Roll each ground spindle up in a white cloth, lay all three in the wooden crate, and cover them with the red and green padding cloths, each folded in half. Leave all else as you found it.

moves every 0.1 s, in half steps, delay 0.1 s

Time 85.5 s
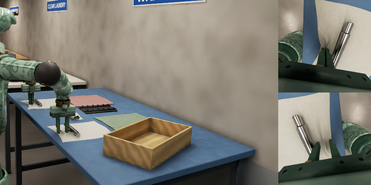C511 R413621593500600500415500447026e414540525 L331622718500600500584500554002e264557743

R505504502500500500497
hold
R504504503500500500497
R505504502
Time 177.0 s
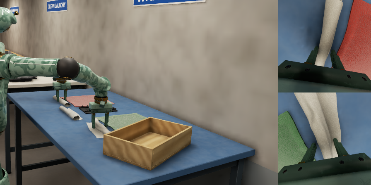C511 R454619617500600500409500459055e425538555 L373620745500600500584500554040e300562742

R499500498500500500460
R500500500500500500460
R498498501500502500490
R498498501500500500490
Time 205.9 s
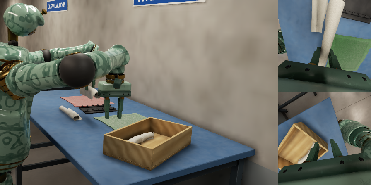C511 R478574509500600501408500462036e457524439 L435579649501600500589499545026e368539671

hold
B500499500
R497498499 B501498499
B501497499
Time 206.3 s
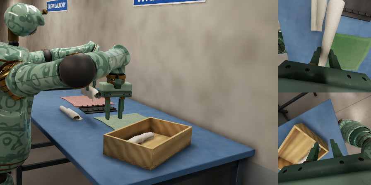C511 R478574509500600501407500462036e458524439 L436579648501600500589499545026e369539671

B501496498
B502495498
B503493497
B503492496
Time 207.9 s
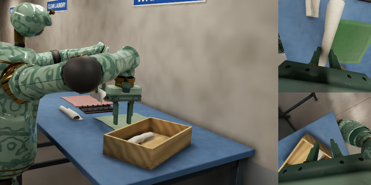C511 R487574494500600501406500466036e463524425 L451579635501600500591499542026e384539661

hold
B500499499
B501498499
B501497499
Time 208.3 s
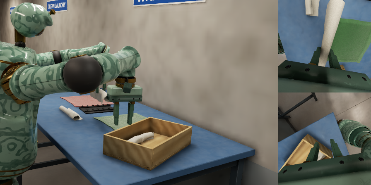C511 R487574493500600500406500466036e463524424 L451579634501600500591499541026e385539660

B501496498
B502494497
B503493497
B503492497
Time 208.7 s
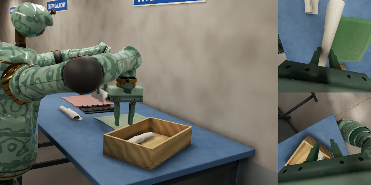C511 R488574491500600501406500467036e464523422 L453579632501600500591499541026e387539658

B503491496
B503490495
B503490495
B504490495
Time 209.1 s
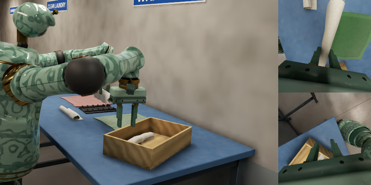C511 R491574486500600501405500468036e466523417 L457579628501600500592499540026e392539655

B504490496
B503490496
B503491496
B503492496
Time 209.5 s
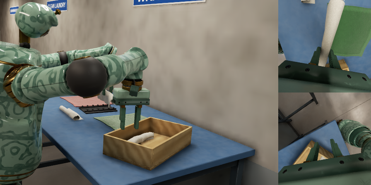C511 R493574482500600501405500469036e468524413 L462579624501600500592499539026e397539651

B503493496
B502494497
B501495498
B501496499
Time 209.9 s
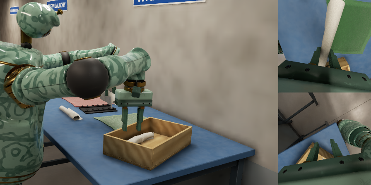C511 R495574478500600501405500470036e469524410 L465579621501600500593499538026e400539649

hold
hold
B501498499
B501496498
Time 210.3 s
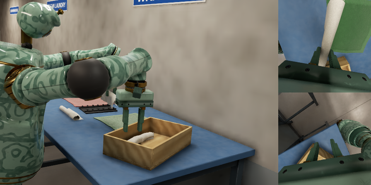C511 R496574478500600501405500470036e469524409 L466579620501600500593499537026e401539648

B502494497
B503493496
B503492496
B503491496
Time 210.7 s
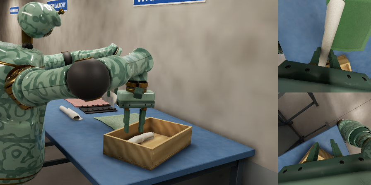C511 R497574474500600501404500471036e470523406 L468579617501600500593499537026e404539646

B503490496
B503490495
B503491496
B503493497
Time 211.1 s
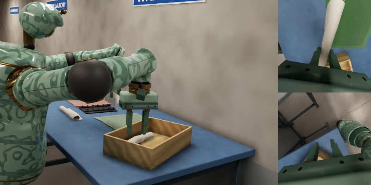C511 R499574469500600501404500472036e471524402 L473579612501600500594499535026e408539642

B502494497
B501495498
hold
hold
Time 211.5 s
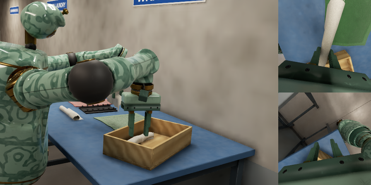C511 R501574467500600501404500473036e472524400 L475579610501600500594499535026e410539640

hold
hold
hold
hold
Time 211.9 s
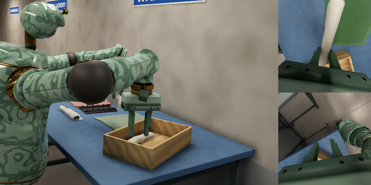C511 R501574467500600501404500473036e472524400 L475579610501600500594499535026e410539640

hold
hold
L510496484500508500500
L522498469500516500500
L535502453500524500500
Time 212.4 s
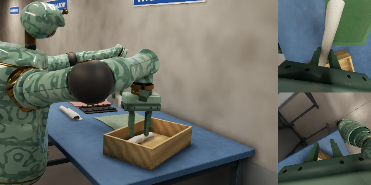C511 R500574467500600500404500473036e472523400 L476579608501600500595500531026e413539639

L543504442500528500500
L546504436500530500500
L548502435500532500500
L546502436499532498500
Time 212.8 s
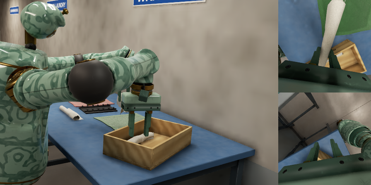C511 R501574467500600500404500473036e472523400 L485581596500600500599500512026e426541631

L546504436499532498500
L547504438501532497500
L548502435502534499500
L548502435500532500500
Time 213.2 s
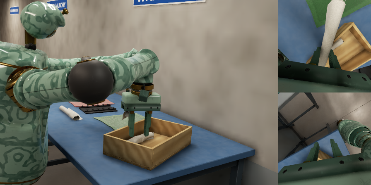C511 R501574467500600500404500473036e472523400 L496582583500600500599500488026e437543620

L546504436500532500500
L547504438499532498500e544520433
L547504438499532498500
L546512441501532497500
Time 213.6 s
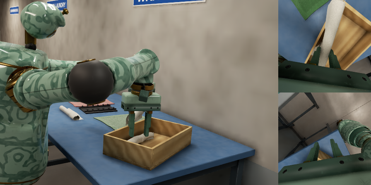C511 R501574467500600500404500473036e472524400 L506584570499600499594500465026e447546606

L541520448501530497500
L530536462501522497500
L522548477501514497500
L514546488500508500500
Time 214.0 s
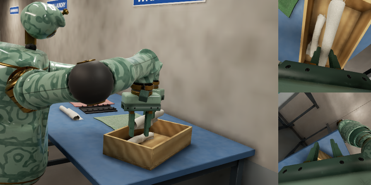C511 R501574467500600501404500473036e472524400 L514591560500600500585500448026e452552594

L510534493500506500500
L504516495
hold
hold
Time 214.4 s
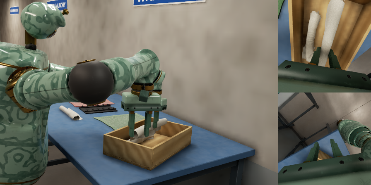C511 R501574467500600501404500473036e472524400 L516598559500600500583500445026e452555592

hold
hold
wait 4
L498504501
L498516501
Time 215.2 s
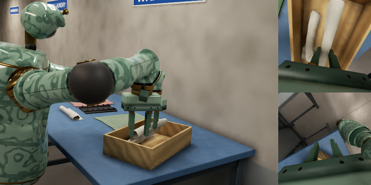C511 R501574467500600501404500473036e472524400 L516598559500600500583500445026e452555592

L497528499
L497534499
L496538500
L495538503
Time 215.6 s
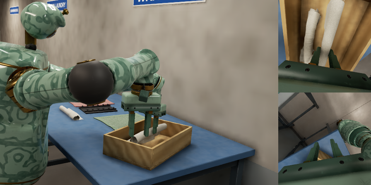C511 R501574467500600501404500473036e472524400 L515606559500600500583500445026e451560592

L492532506
L488528506
L489520505
L491512505
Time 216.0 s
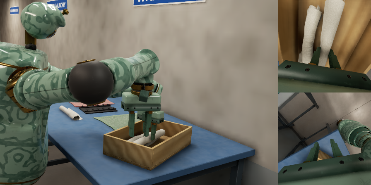C511 R501574467500600501404500473036e472524400 L513613560500600500583500445026e449565593

L495502503
hold
hold
L498496501
L498498501
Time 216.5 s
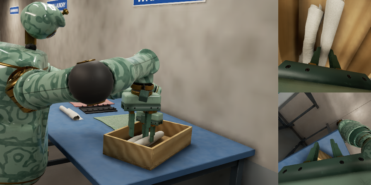C511 R501574467500600501404500473036e472524400 L513614561500600500583500445026e449565594

L496502502
L494502501
L494502501
L495502503500502500500
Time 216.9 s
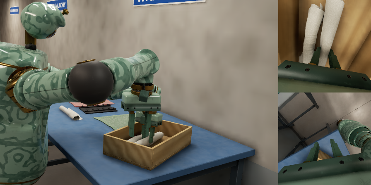C511 R501574467500600501404500473036e472524400 L512616561500600500583500445026e448566595

L495502503
L496502502
L496502502
L496504502
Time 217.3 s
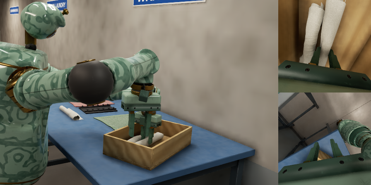C511 R501574467500600501404500473036e472524400 L512617562500600500583500444026e448567595

L496504502
L498504501
L498496501
hold
hold
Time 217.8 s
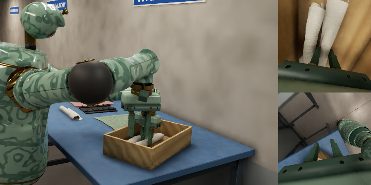C511 R500574467500600501404500473036e472524400 L511618562500600500583500444026e447568595

hold
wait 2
L499496498500500500510
L499500498500500500508
hold
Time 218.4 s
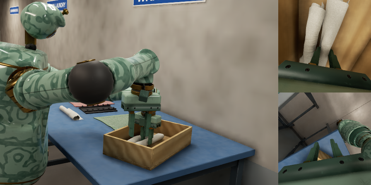C511 R501574467500600501404500473036e472524400 L512617562500600500583500444036e447568595

L498502501
hold
hold
hold
hold
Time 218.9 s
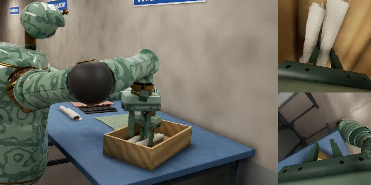C511 R500574467500600501404500473036e472524400 L511618562500600500583500444034e447568595

hold
L498480501
L498460501
L498436501
L496424502502498499500
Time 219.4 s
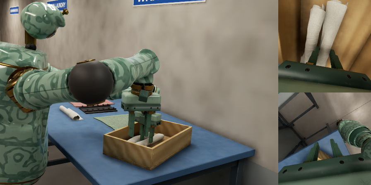C511 R500574467500600501404500473036e472524400 L511613562500600500583500444034e448564597

L496414506
L495418512500500500500
L494422514
L493432513
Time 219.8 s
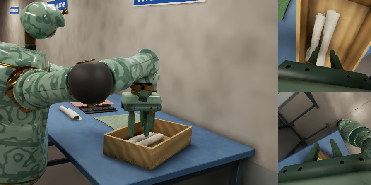C511 R500574467500600501404500473036e472524400 L511596564501600500583499445034e449553600

L494446510
L495462507
L497480504
L498492501
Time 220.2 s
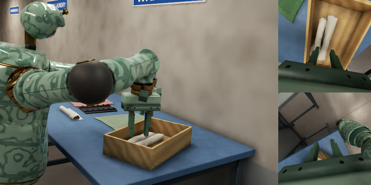C511 R500574467500600501404500473036e472524400 L510585565501600500583500445034e449548602

hold
hold
L483500515500496500480
L462500531500490500500
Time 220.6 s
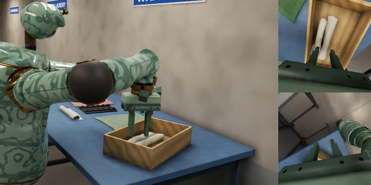C511 R500574467500600501404500473036e472524400 L510585566500600500583500445033e448547603

L441500548500486500500
L427500560500482500500
L421498565499480503500
L419500566499480503500
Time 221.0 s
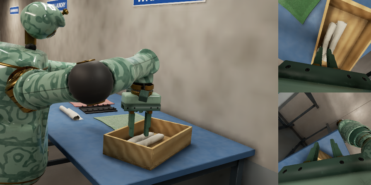C511 R500574467500600501404500473036e472524400 L497585576501600500589499454014e438547619

L421500565499480503500e431500571
L421500565501480502500
L419500566501480502500
L421500565499480503500
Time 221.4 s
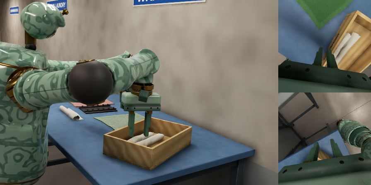C511 R500574467500600501404500473036e472524400 L481585589501600500595499467014e422547634

L422504567499480503500
L423506569501478502500
L423508569501478502500
L424510568499478503500
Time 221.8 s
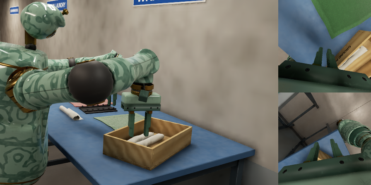C511 R500574467500600501404500473036e472524400 L465586603501600500598499482014e403546643

L425512569499478503500
L426512571501476502500
L428512570500476500500
L427514569500478500500
